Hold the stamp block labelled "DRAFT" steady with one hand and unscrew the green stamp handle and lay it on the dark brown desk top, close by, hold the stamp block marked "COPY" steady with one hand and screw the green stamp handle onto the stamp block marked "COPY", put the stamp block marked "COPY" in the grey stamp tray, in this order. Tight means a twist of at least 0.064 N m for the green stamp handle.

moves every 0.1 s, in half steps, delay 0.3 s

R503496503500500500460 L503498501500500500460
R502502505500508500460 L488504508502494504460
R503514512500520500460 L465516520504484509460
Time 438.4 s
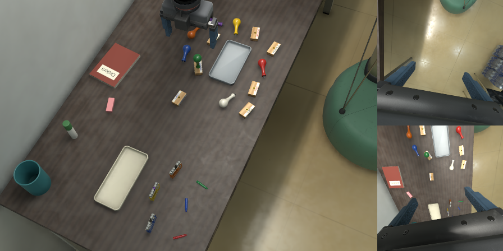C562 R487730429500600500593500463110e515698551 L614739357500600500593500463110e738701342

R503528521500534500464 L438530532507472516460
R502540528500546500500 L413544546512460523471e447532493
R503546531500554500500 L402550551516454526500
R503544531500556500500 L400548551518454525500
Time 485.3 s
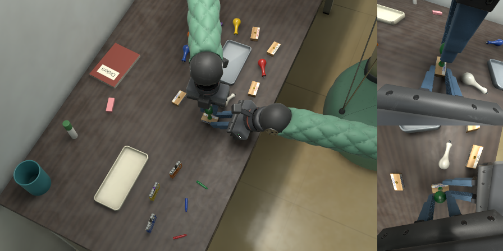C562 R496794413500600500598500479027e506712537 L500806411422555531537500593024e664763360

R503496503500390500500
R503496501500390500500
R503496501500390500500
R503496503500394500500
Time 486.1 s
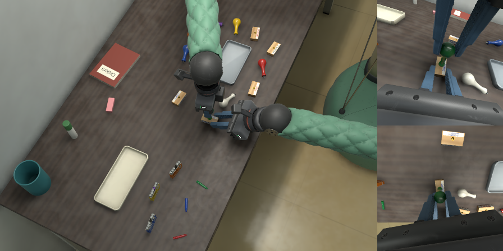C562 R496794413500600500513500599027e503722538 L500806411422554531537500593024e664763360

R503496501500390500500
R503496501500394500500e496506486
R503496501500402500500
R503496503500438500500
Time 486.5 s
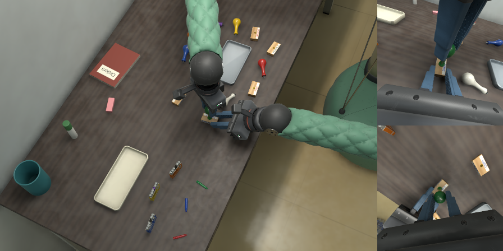C562 R496794413500600500446500584027e503724539 L500806411422554531537500593024e664763360

R503496503
hold
hold
hold
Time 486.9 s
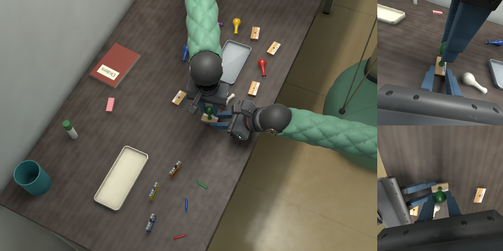C562 R496794413500600500403500524027e503726539 L500806411422555531537500593024e664763360

R503496503500500500507
hold
hold
hold
hold
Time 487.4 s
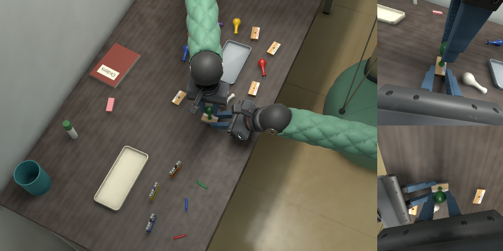C562 R497794413500600500403500523032e503726539 L500806411422554531537500593024e664763360

R501496502500528500500
R501496502500572500500
R503496501500600500500
R503496501500606500500
R503496501500608500500e501486487
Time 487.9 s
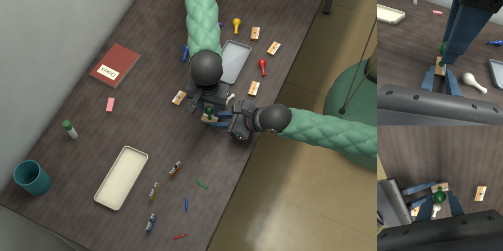C562 R496794413500600500407500538034e503726539 L500806411422554531537500593024e664763360

R503494501500608500500
R503496501500610500500
R503496501500608500500
R503496503500608500500e501486487
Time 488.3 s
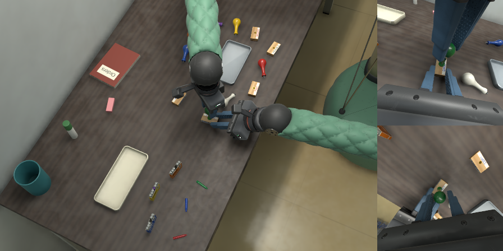C562 R496794413500600500452500588034e503724539 L500806411422554531537500593024e664763360

R503496503500608500500
R502496504500610500500
R503496501500610500500e501484482
R503494501500608500500
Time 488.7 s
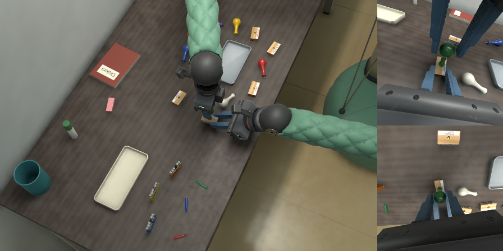C562 R496794412500600500530500595034e503722538 L500806411422554531537500593024e664763360

R503496503500608500500
R503496503500606500500
R503496501500610500500e509452476
R501496502500608500500e513440475
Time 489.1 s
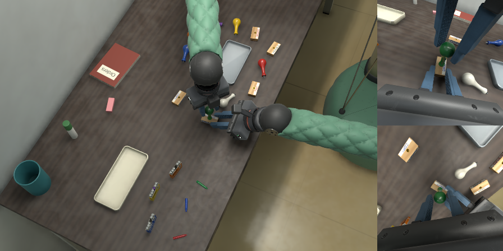C562 R496794413500600500594500534034e504720538 L500806411422554531537500593024e664763360

R503494501500608500500
R503496503500612500500
R502496504500614500500
R501496502500612500500
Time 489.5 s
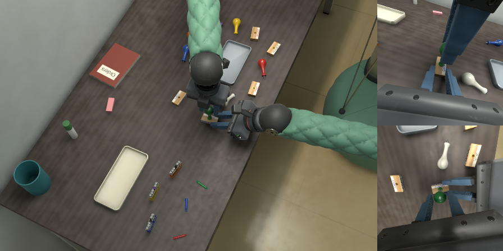C562 R496794413500600500590500456034e506711536 L500806411422554531537500593024e664763360

R503494501500614500500
R503496503500614500500
R503496503498616501500
R503496501498614501500
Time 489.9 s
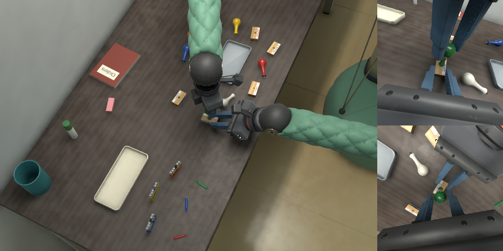C562 R496794413500600500527500404034e508704534 L500806411422554531537500593024e664763360

R503494501500616500500e517452464
R503494501500616500500
R503496501500618500491
R503496503500590500500
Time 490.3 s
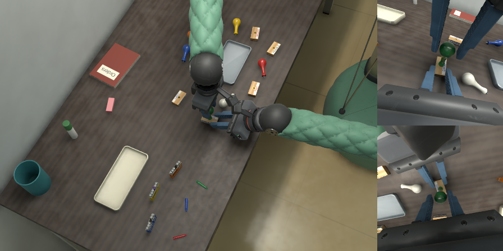C562 R496794413500600500446500416034e511696532 L500806411422554531537500593024e664763360

R501496502500544500500
R501496502500480500500
R501496502500422500497e476544504
R503496503500390500500
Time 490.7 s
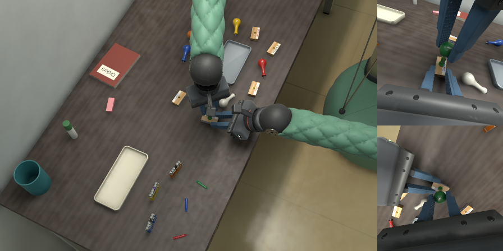C562 R497794413500600500404500472027e516685527 L500806411422554531537500593024e664763360

R503496503500384500500
R503496503500384500500
R503496501500386500500
R503496501500386500500
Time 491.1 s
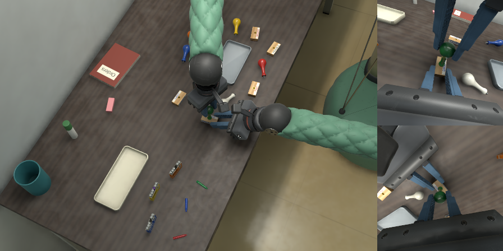C562 R496794413500600500427500432027e513691530 L499806411422555531537500593024e664763360

R503496501500386500500
R503496503500388500500
R503496503500386500500
R503496503500386500500
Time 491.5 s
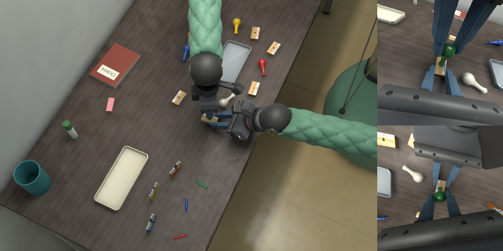C562 R496794412500600500504500400027e509702534 L500806411422555531537500593024e664763360

R503496503500384500500
R503496501500386500500
R503496503500386500500
R503496503500390500500e490530493
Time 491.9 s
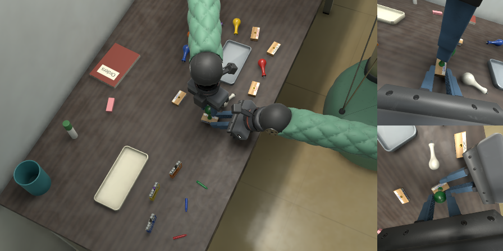C562 R496794413500600500583500444027e506709536 L500806411422555531537500593024e664763360

R503496503500390500500
R502496504502390499500
R501496502502390499500
R503496501500390500500
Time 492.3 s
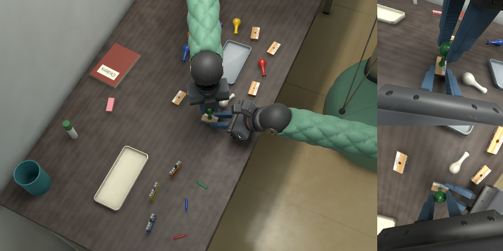C562 R497794413499600500599501513027e505716537 L500806411422555531537500593024e664763360

R503496503500392500500
R503496503500392500500e496510491
R503496503500390500500
R503496503500392500500
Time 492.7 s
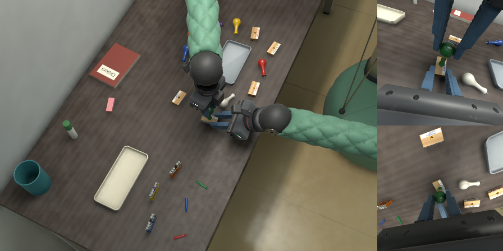C562 R496794412500600500558500581027e504719538 L500806411422555531537500593024e664763360

R503496503500388500500
R503496503500390500500
R501496502500390500500e497504488
R501496502500392500500
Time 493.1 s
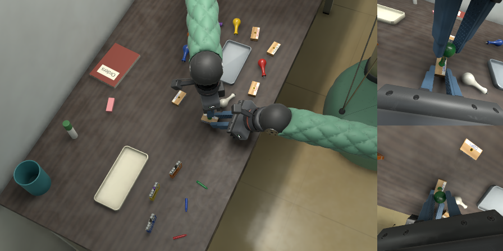C562 R497794413500600500472500596027e503722538 L500806411422555531537500593024e664763360

R503496503500394500500
R503496503500424500500
R503496501500468500500
R503496501500494500500
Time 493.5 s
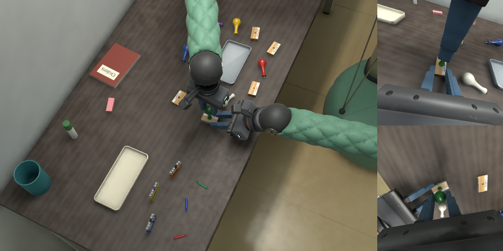C562 R496794413500600500411500546027e503724538 L500806411422555531537500593024e664763360

hold
R503496503500500500507
hold
hold
hold
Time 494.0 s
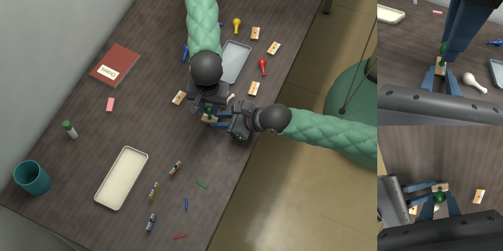C562 R496794413500600500403500523027e503724538 L500806411422555531537500593024e664763360

R501496502500502500500
R501496502500532500500
R503496501500576500500e499494487
R503494501500602500500
R503496503500610500500
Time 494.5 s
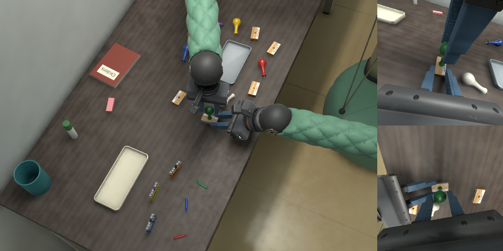C562 R496794413500600500403500523034e503724538 L500806411422554531537500593024e664763360

R503496503500610500500
R503496501500610500500
R503496501500610500500e500488485
R503496503501610502500
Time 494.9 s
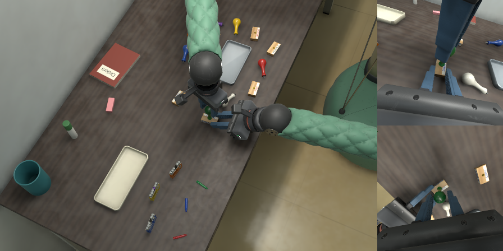C562 R496794413500600500437500577034e503723538 L500806411422554531537500593024e664763360

R503498503500606500500
R503496501500606500500
R501496502500610500500
R503494501500610500500
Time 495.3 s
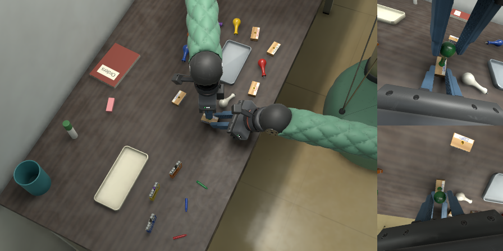C562 R497794413500600500504500600034e503722538 L500806411422554531537500593024e664763360

R503496503500610500500
R503496503500610500500e508456479
R501496502500608500500e512444473
R503494501500608500500
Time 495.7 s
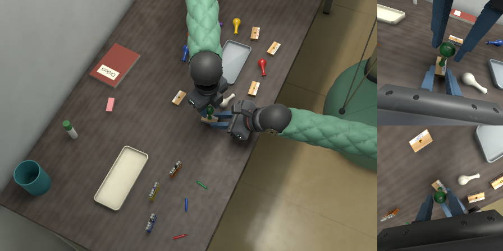C562 R496794413500600500580500560034e504718538 L500806411422554531537500593024e664763360

R503496503500612500500
R502496504500612500500
R501496502500614500500
R503496501500616500500
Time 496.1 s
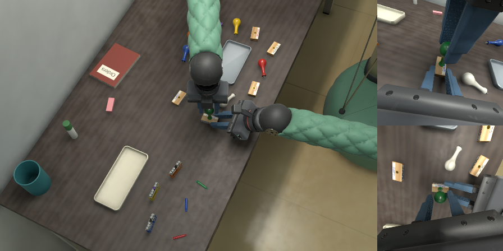C562 R497794412500600500598500482034e506709536 L500806411422554531537500593024e664763360

R503496503500614500500
R503494501500614500500e513458470
R503496503500612500500
R503496501498616501500
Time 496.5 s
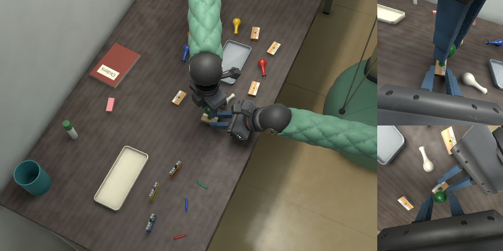C562 R496794413500600500552500415034e509702534 L500806411422554531537500593024e664763360

R503496501498614501500
R503496501500614500500e521450458
R503496501500618500500
R503494501500612500491
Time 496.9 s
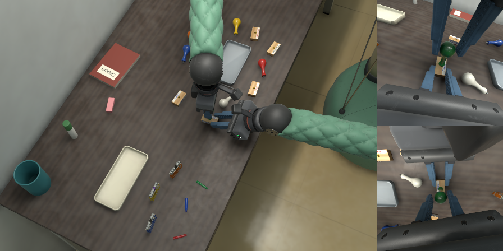C562 R497794413500600500481500402034e512693531 L500806411422554531537500593024e664763360

R502494504500580500500
R502496504
R503498501500506500500
R503496501500498500500
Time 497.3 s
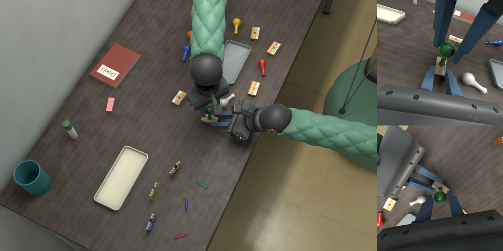C562 R497794413500600500409500458034e518680524 L500806411422554531537500593024e664763360

R503496501500460500497
R503496501500412500500e468552512
R503496503500388500500
R503496503500386500500
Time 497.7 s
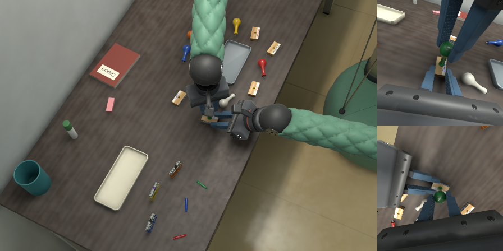C562 R496794413500600500404500473027e519678523 L500806411422554531537500593024e664763360

R503496501500384500500
R503496501500386500500e475556507
R503496501500384500500
R503496503500386500500
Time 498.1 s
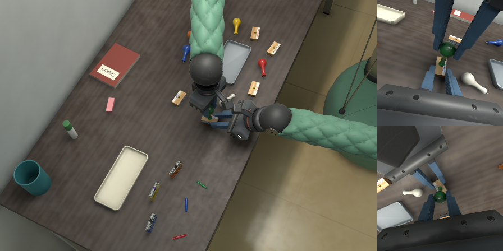C562 R496794413500600500447500415027e514689529 L500806411422555531537500593024e664763360

R503496503500386500500
R503496503500386500500
R503496501500388500500
R503496503500384500500
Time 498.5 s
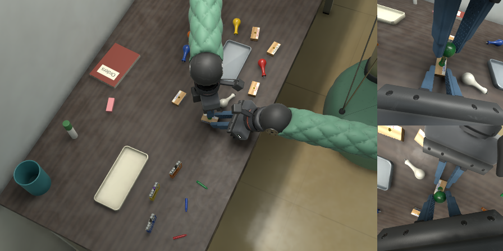C562 R496794413500600500529500404027e509700533 L500806411422555531537500593024e664763360

R503496503500384500500
R503496503500384500500
R503496501502384499500
R503496503502386499500e489532490
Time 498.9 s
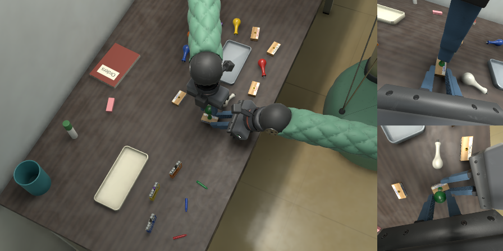C562 R496794412500600500585500448027e507709536 L500806411422555531537500593024e664763360

R503496503500390500500e487546499
R502496504500392500500
R502496504500394500500
R503496501500392500500
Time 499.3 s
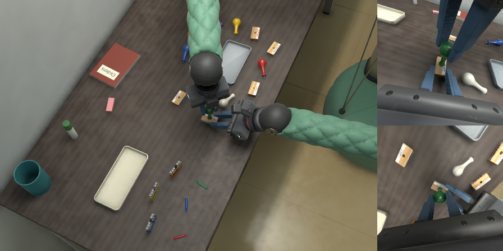C562 R497794412500600500592500539027e505715537 L500806411422555531537500593024e664763360

R503496503500392500500
R503496503500390500500e496510491
R502496504500390500500
R501496502501392502500
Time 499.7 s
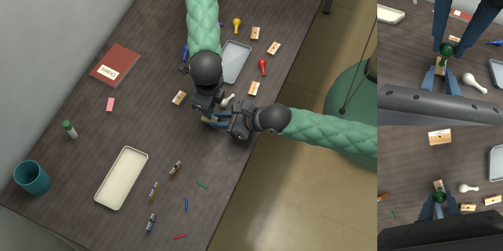C562 R496794413500600500536500593027e504721538 L500806411422555531537500593024e664763360

R503496501501392502500
R503496501500392500500
R503496501500392500500
R503496503500400500500
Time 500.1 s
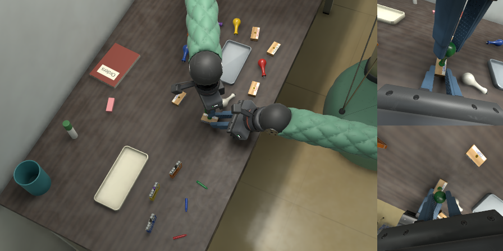C562 R496794413500600500456500590027e503723538 L500806411422555531537500593024e664763360

R503496503500436500500
hold
R503496501500496500500
Re498500490
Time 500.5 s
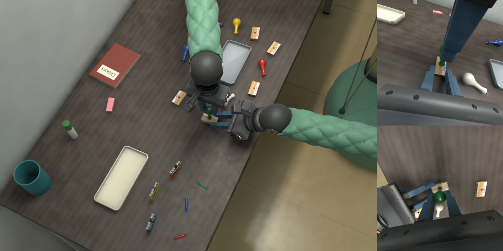C562 R496794413500600500409500541027e503724538 L500806411422555531537500593024e664763360

hold
hold
R502496504500500500507
hold
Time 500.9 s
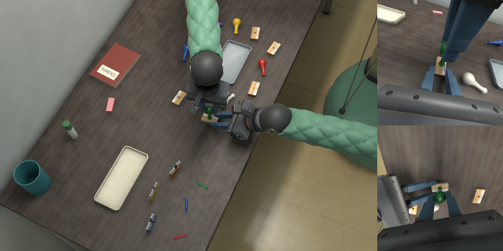C562 R497794412500600500403500522027e503724538 L500806411422554531537500593024e664763360

hold
R503496501
R503496501500508500500
R503496501500546500500
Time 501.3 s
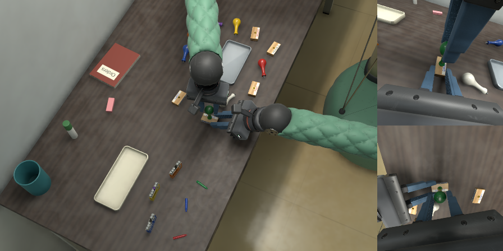C562 R496794413500600500403500522031e503725539 L500806411422555531537500593024e664763360

R503496501500586500500
R503494501498604501500
R503496503498608501500
R503496503500608500500e500490489
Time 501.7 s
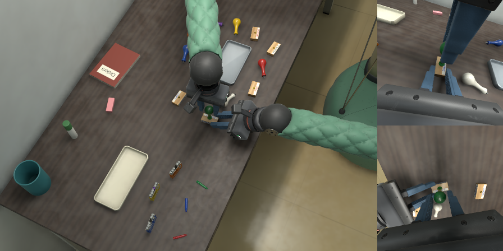C562 R496794413500600500410500544034e503725538 L500806411422554531537500593024e664763360

R503496501500608500500
R503496501500610500500
R503494501500610500500
R502496504500612500500
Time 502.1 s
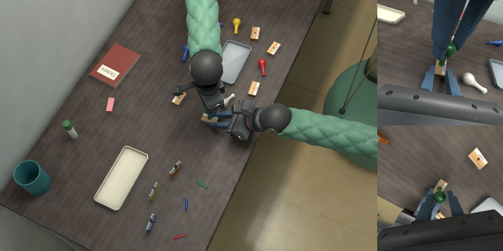C562 R497794413500600500468500595034e503723539 L500806411422555531537500593024e664763360

R502496504500610500500e501486487
R503496501500608500500
R503496501500610500500
R503496501500610500500
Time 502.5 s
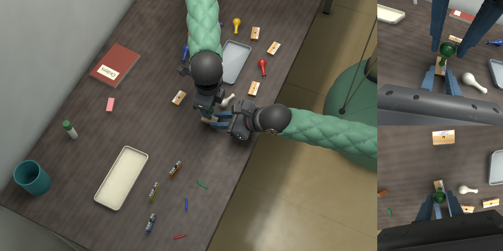C562 R496794413500600500539500592034e504721538 L500806411422554531537500593024e664763360

R503496503500610500500
R503496503500610500500e511450480
R503496503500610500500
R503492501500614500500
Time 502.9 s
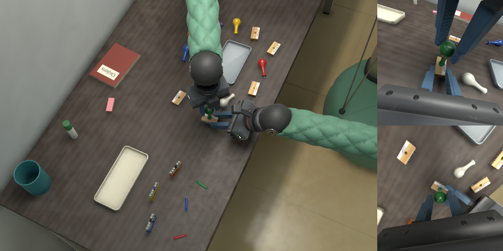C562 R496794413500600500596500526034e504718538 L500806411422554531537500593024e664763360

R501496502500612500500e508464479
R501498502500612500500
R503496501500616500500
R503494503498614501500
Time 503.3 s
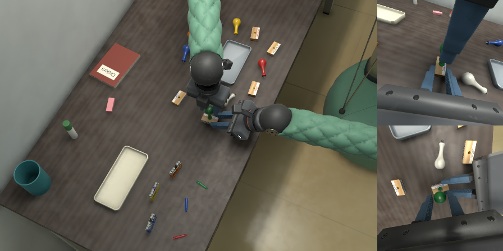C562 R497794413500600500585500448034e506709536 L500806411422554531537500593024e664763360

R502494504500614500500
R503496503500616500500
R503496501500614500500e515454465
R503496501498612501500
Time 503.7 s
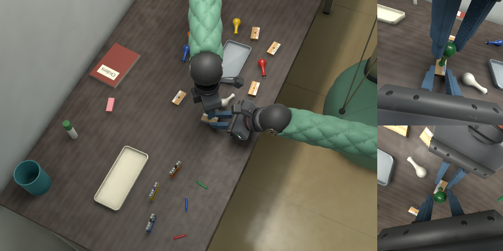C562 R496794413500600500517500402034e509701534 L500806411422554531537500593024e664763360

R503494501498614501500
R503496501500618500500
R503496501500608500491e521454453
R503496501500566500500
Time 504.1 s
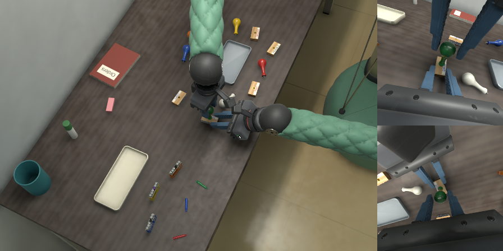C562 R496794413500600500438500422034e513691530 L500806411422554531537500593024e664763360

hold
hold
R502496504500488500500
R503496503500446500500
